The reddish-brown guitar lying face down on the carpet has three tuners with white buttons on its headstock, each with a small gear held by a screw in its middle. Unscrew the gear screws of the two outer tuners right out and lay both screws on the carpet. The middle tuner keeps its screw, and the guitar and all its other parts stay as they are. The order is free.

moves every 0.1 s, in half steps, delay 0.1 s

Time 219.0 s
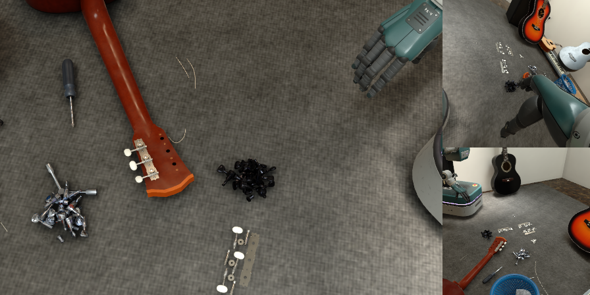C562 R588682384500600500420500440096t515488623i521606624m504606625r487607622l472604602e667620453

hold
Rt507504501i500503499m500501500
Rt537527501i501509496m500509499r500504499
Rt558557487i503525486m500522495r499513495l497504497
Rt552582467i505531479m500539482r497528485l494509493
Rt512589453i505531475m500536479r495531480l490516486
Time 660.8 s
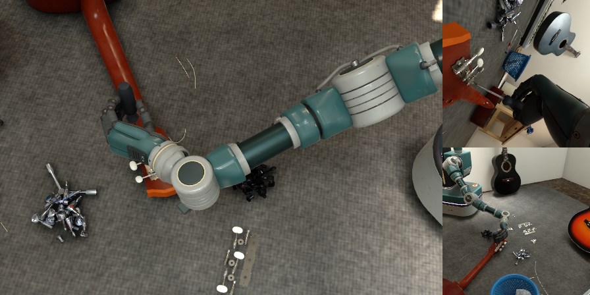C562 R473715379486524596401504485019t502528623i521560625m504563626r487563623l473563609e575680374

R507504501497478504500
R510504502496468505500
R511506503497460506500
R513506502497454506500
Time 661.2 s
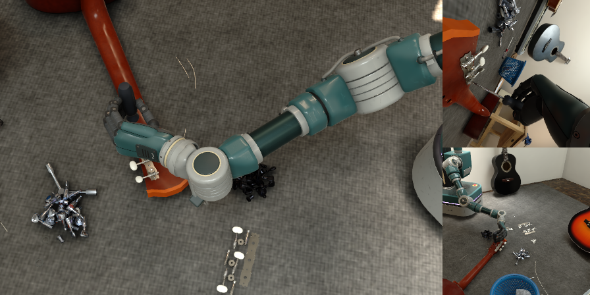C562 R473715379469525592405501468019t502528623i522560625m504563626r487564623l473563609e581687388

R513506502497452506500t508522494
R513506502497450506500
R513506502496450509500
R512506505496450509500
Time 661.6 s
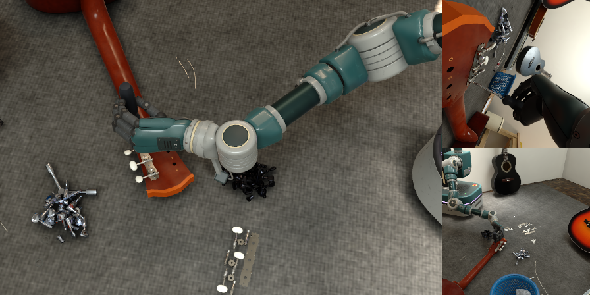C562 R474715379439524575422495438019t502529623i522561625m504563627r486564624l473563609e588687409

R512506505495450507500
R510506506497450506500
R510504506497450506500
R510504506497456506500
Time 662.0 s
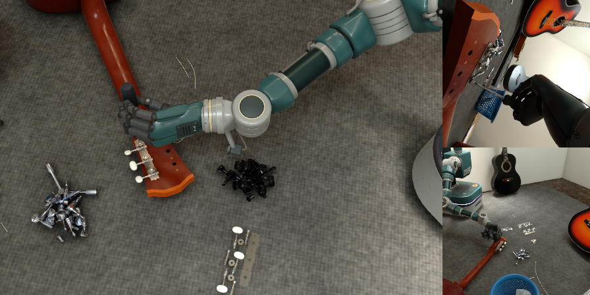C562 R475715379416521549448489416018t503529623i522561625m504564627r486564624l473563609e593681424

R508504507497462506500t509522494i499490496e514486531
R507506505498468505500e499474528
R506504503499472503500e491470525
R505504502498480501500
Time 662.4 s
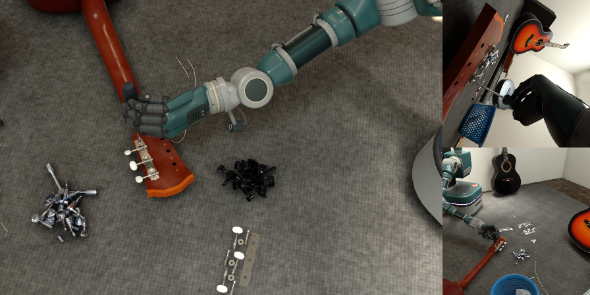C562 R476715379405518527471485405019t503529623i521561625m504564627r486564624l473563609e594677430

R504506500e495488507
Re498498501
hold
hold
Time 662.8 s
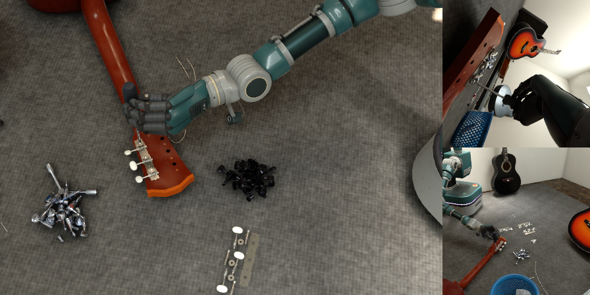C562 R476715380404517521476485404019t503529623i521561625m504564627r486564624l473563609e593676431

R504498500501498497500
R503492501
R500490500504510498500
R498490496504520498500e528552467
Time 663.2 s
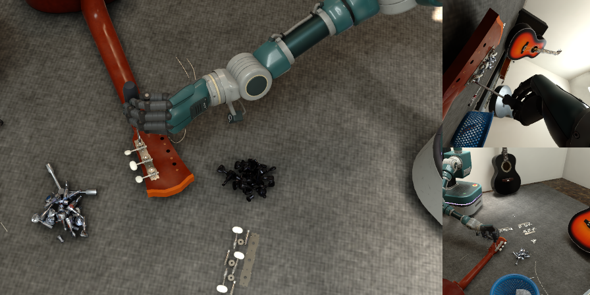C562 R476714380404519521476486404019t505528623i521562625m504563627r487563623l473563609e595678430

R499492494503528496500e514540466
R496490493502536495500e484508474
R496498493504542491500
R494500494504546491500e462498461
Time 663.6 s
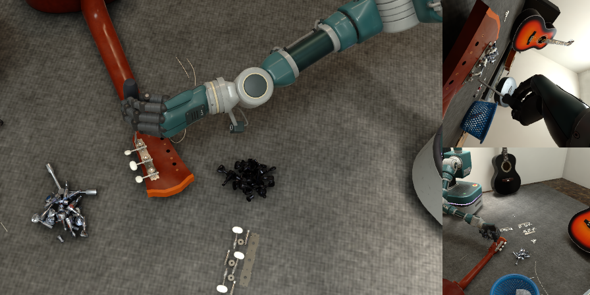C562 R475713379412521542455488412019t506528624i521562625m504563626r487562623l473563609e594682424

R492500493506554490500e459512436
R487498493508570489500t504523493i499488496r501496499e456528392
R486498491507578487500
R488498490506578486500
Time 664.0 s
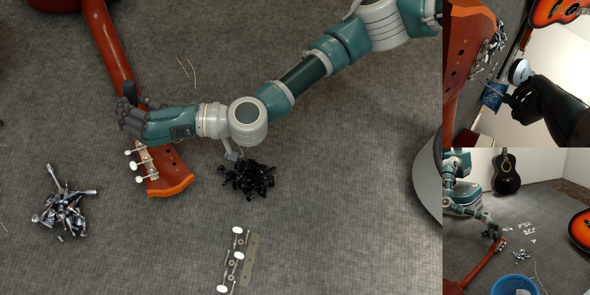C562 R474714380440524576421496439019t506528624i521562625m504563626r487562623l473563609e585686404

R487496493505572488500
R490498494505558493500
R495500496504540495500t504522493
R499500498503522496500
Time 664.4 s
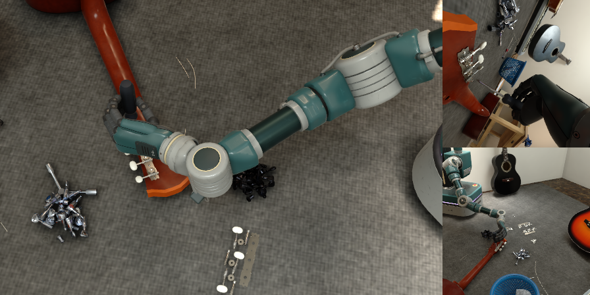C562 R473714380483524595402505481019t505528624i521562625m504563627r487562623l473563609e574680376

hold
hold
hold
hold
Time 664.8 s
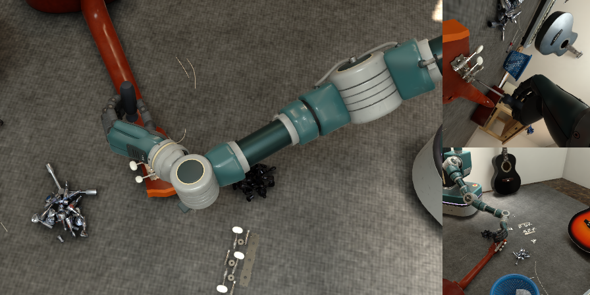C562 R473714380489524596401506487019t505528623i521562625m504563627r487563623l473563609e573678373

R507496501t503522493
R512494501
hold
R504496500
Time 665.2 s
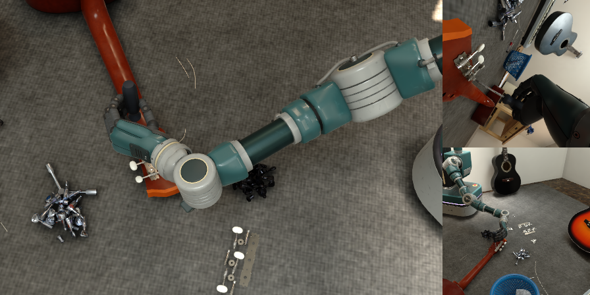C562 R474714380489524596401506487019t504528623i521561625m504563627r487563623l473563609e574680375

hold
hold
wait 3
R497498499
R496498497
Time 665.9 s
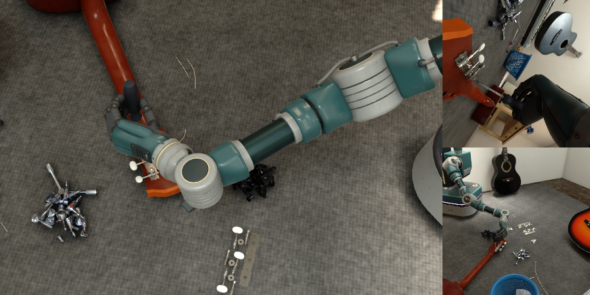C562 R475714380489524596401506487019t504528623i521561625m504563627r487563623l473563609e574680375

R498498496
R499500498
R500500500
R500500500
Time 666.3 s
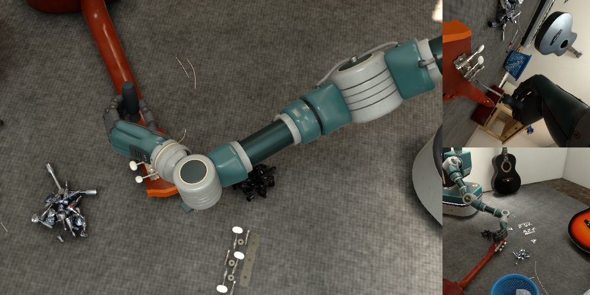C562 R474714379489524596401506487019t504528623i521561625m504563627r487563623l473563609e574679374

R502500499
R502502499499500503500
R502502499
R502504499
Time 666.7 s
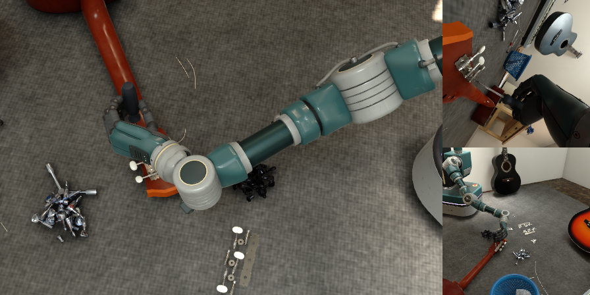C562 R474715379489524596401505487019t504528623i521561625m504563627r487563623l473563609e574679374

hold
hold
R502504499500496500500
R504504500498492501500
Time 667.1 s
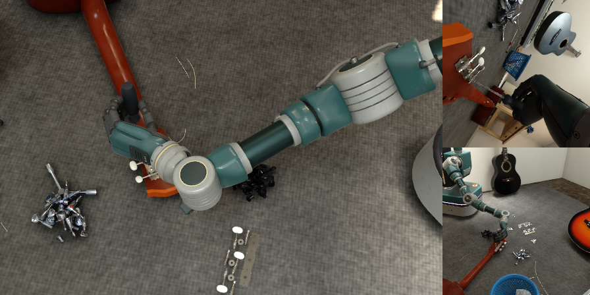C562 R474715379488524596401505487019t503528623i521561625m504563627r487563623l473563609e574680374

R505504502498486501500
R507504501499482503500
R507504501499480503500
R507504501497476504500
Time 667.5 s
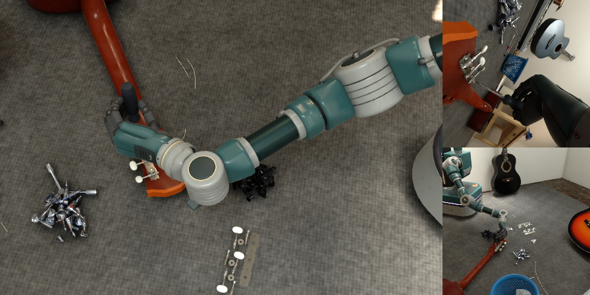C562 R474715379478524594403502477019t503529623i521561625m504563627r487563624l473563609e578684382

R508504503497474504500
R508504503497474504500
R508504503499476503500e519504558
R508504503499476503500
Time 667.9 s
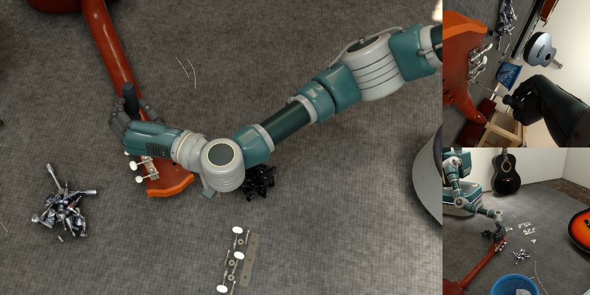C562 R474715379461525589408499460019t503529623i521561625m504563627r487564624l473563609e583687394

R508504503497474504500
R506504503496474502500
R506504503498478501500
R505504502498484501500
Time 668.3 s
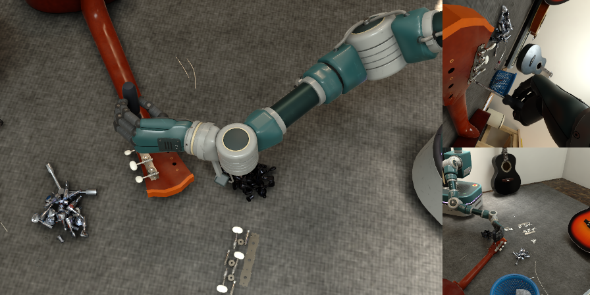C562 R475715379445525580417496444019t503529623i521561625m504563627r487564624l473563609e586686405

hold
R503504501500496500500t506521494m500493497r501493498
hold
hold
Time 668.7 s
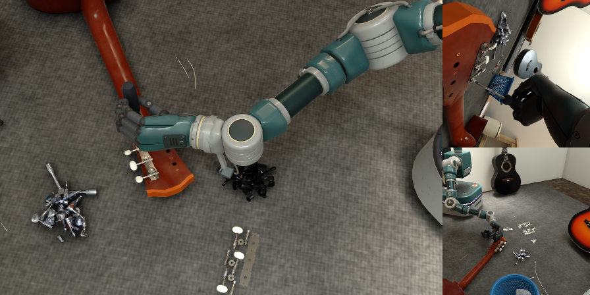C562 R475715379441524577420495440019t503529623i521561625m503563627r487564624l473563609e586686407

hold
R502500499
R503498501
R503494501
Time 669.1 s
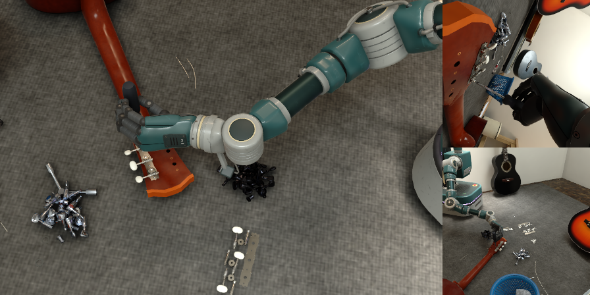C562 R475714379441525577420495440019t503528623i521561625m503563626r487563624l473563609e586686407

R501492502
hold
hold
hold
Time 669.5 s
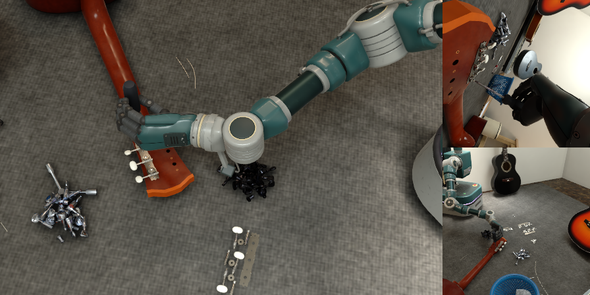C562 R475714380441525577420496440019t504528623i521561625m503563626r487563624l473563609e586686408

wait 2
R501492502
R499486503
R500480504500496500500
R500478504499490503500
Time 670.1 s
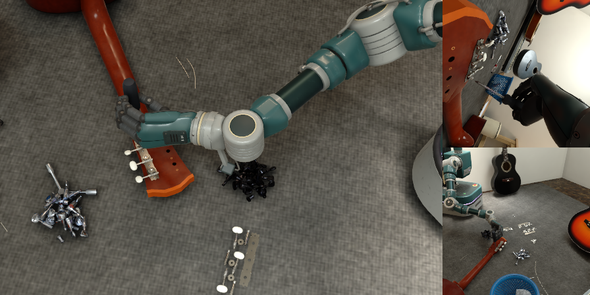C562 R475712380440525576421495439019t504528623i521561625m503563626r487563624l473563609e586685409

R501476506497482504500
R500474509498476505500e502466560
R501476511498468505500e500450572
R503480510498464505500
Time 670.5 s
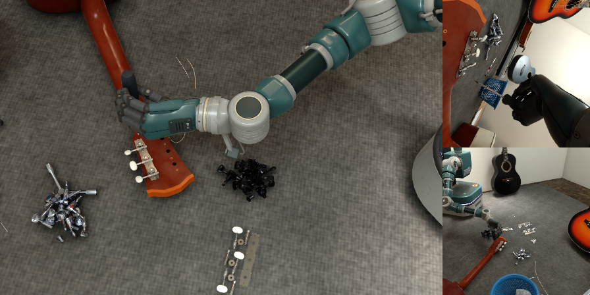C562 R475707381427523564433492427019t504528623i521561625m503563626r487563624l473563609e587678421

R503484510497462506500
R503484510497460506500
R501482511497460506500
R502484508497462506500
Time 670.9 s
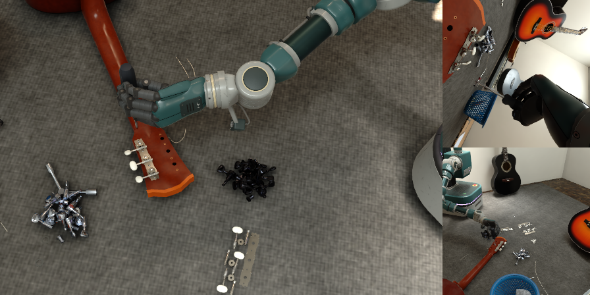C562 R475703382411521541456488411019t504528623i521561625m503563626r487563624l473563609e590670433

R501488506497470504500e528512515
R501492506496478502500e528526501
R500490504497482504500e521522498
R502492504497484504500e515514499
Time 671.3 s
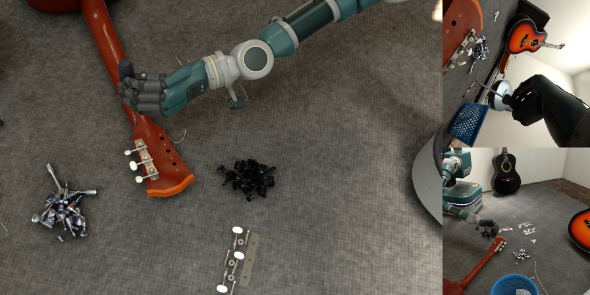C562 R474702383405520523474486405019t504528623i521561625m503563626r487563624l473563609e595673435

R498494501496486500500e495486507
R495498503493488495500
R490496503488494490500
R488502499484504486500e494510489
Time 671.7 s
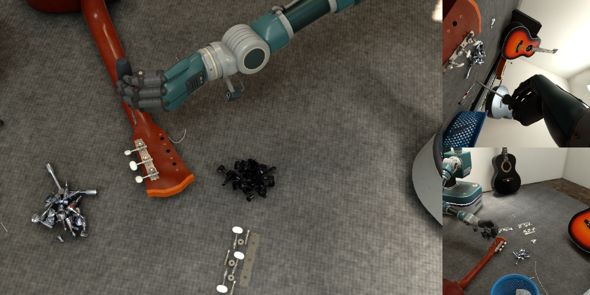C562 R473702383404524515481482404019t504528623i521561625m503563626r487563624l473563609e592667437

R487504489483510484500e527586448
R491506491485512485500e545624413
R494508497488512486500e539612398
R493508499490514485500e520578406
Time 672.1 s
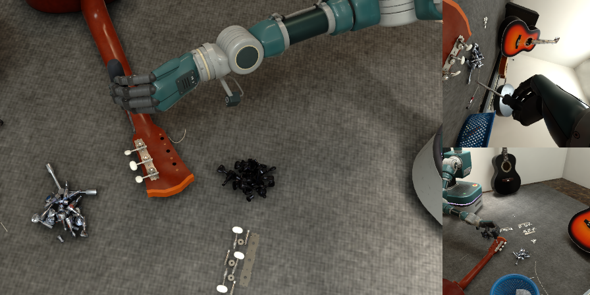C562 R471704382409536519471474408019t504528623i521561625m503563626r487563624l473563609e599687422

R488508495487516484500e505558402
R484510495483520480500e492544395
R481514494479522477500
R481512494478524475500
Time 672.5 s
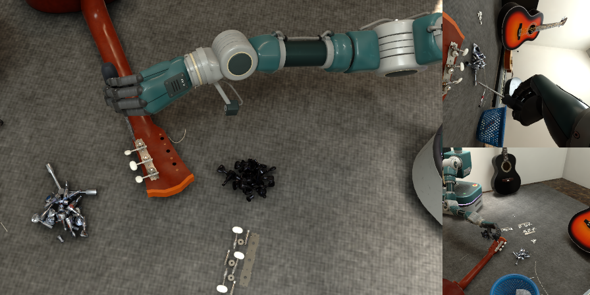C562 R468707382418551525455469416019t504528623i521561625m503563626r487563624l473563609e598696402

R481514494480524474500t503522493r500494498
R481512494480524474500
R479510495481524476500
R480510497481524476500
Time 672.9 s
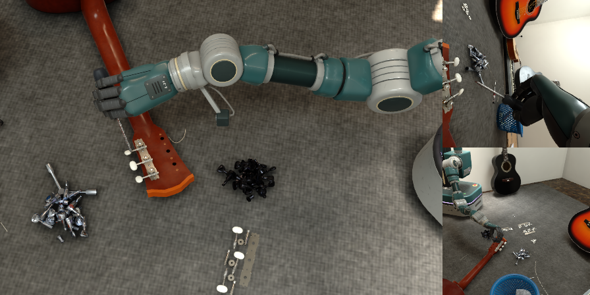C562 R464712381436571529433468433019t503528623i521561625m503563626r487563624l473563609e591695385

R480512497481524476500
R480512497481522476500
R482516496481522476500
R484518499483520480500
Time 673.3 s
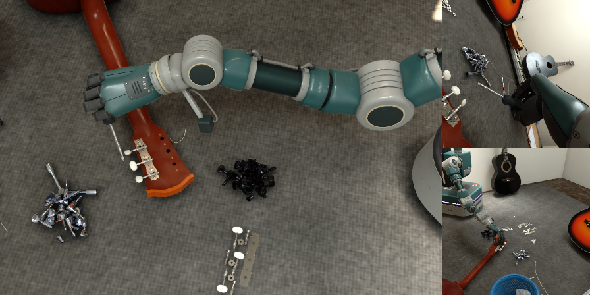C562 R461716381452584527420471447019t503528623i521561625m503563626r487563624l473563609e583689376

R488528499486516482500
R492534502491512487500
R499544503494508492500
R505550504
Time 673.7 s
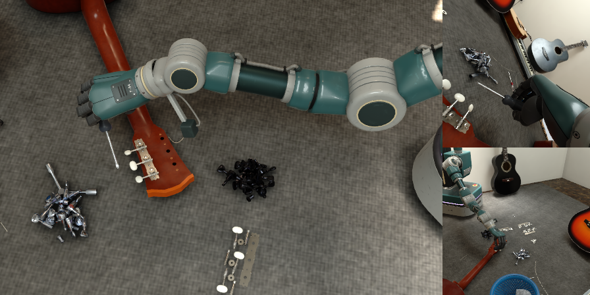C562 R459724381464590524413476457019t503528623i521561625m503563626r487563624l473563609e578684374

R506550503
R506544503
R504532503
R503520501
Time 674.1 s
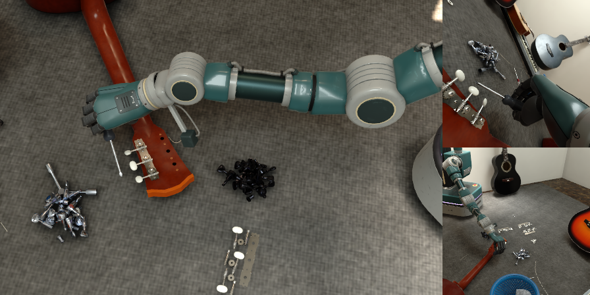C562 R460734382464590524413476458019t503528623i521561625m503563626r487563624l473563609e579685376

R501506502
hold
hold
hold
R502504499t504520495i499491497m501494498l500501500
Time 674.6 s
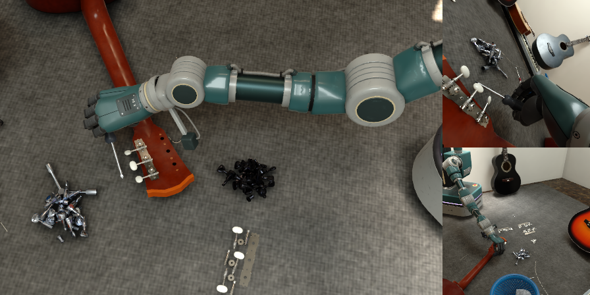C562 R460735382464590524413476458019t503528623i521561625m503563626r487563624l473563609e579685376

R502510499t505518495i500492497
R499516503t505516496i500493497m501495498
R497516504t505515497i500493498
R496518505t505515497i499494498m500496499r500495498
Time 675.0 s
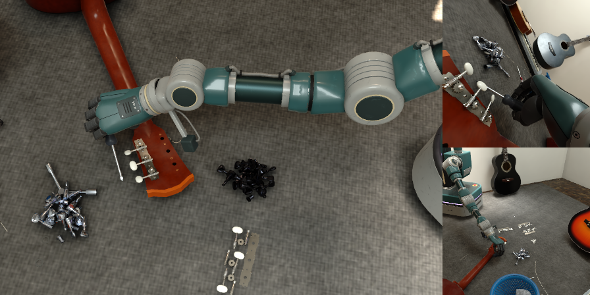C562 R460738382464590524413476458020t505527623i522561625m504563626r487562623l473564609e578684377

R496520505t505514497
R495518507r500497499
R497518506
R497518504
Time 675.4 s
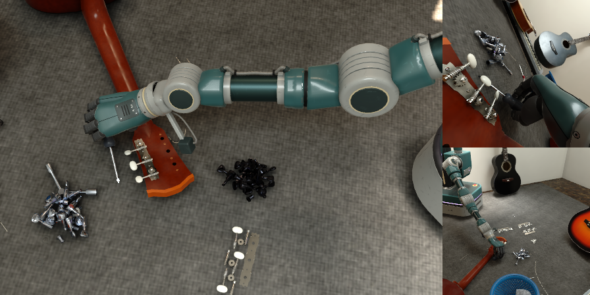C562 R459743383464590523413476458020t507527624i521561625m504563627r486561623l473564609e575681379

R499518503t503514497m500497499l499501500
R498514501
R500508500500502500500
R501502502
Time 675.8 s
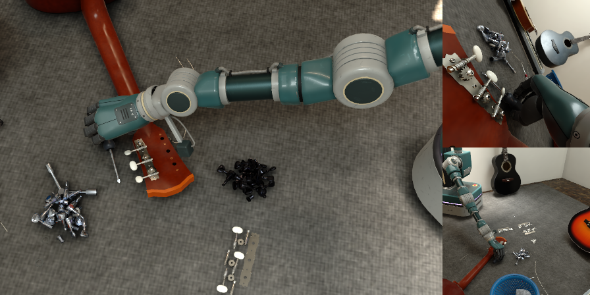C562 R458747384464590523412476458020t507527624i521561625m504563627r487561623l472565609e572677381

hold
hold
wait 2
R502494499
R502490499502498499500
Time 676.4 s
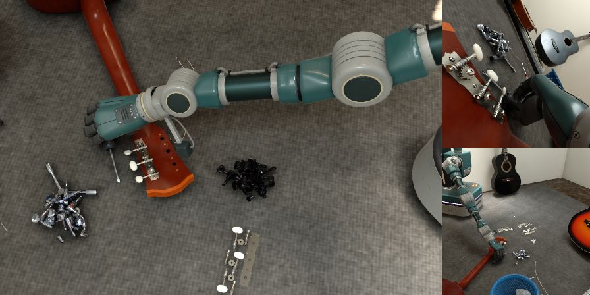C562 R458747384464590523412476458020t507527624i521561625m504563627r487561623l472565609e572677381

R503492496500492500500
R503494494498484501500
R503498494497480499500
R503498494499482498500
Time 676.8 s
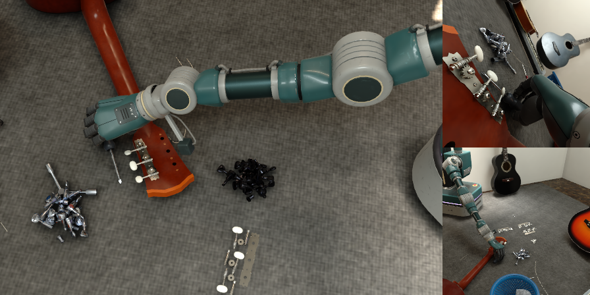C562 R458746383463591520416476452020t507527624i521561625m504563627r487561623l472565609e571676383

R503498496500488500500
R504502498
R503502501
R503500501
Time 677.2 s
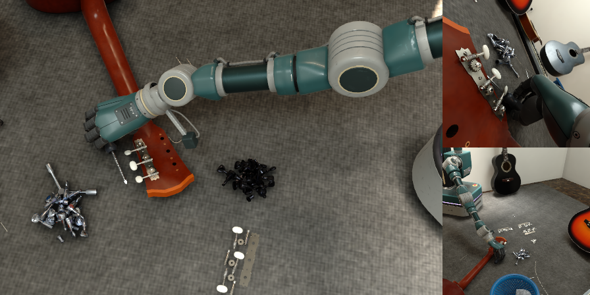C562 R459747382462591517419476446020t508527624i521561625m504563627r487561623l472565609e569673384

R502498499
hold
Ri500494499m500496498r501497499
R504498500500500500500
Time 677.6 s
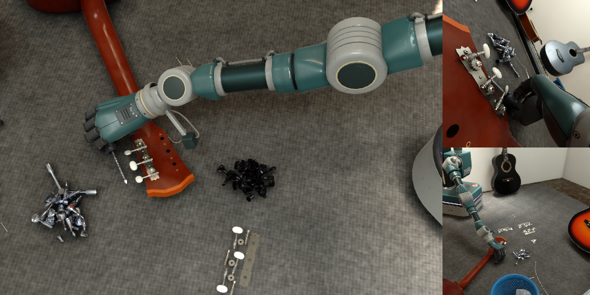C562 R458747382462591517419476446020t507527624i521561625m504563627r487561623l472565609e568672384

hold
hold
R502498499t502510498i500495498m500497499r500498499
Rt501503500i500498500m500499500r500499500
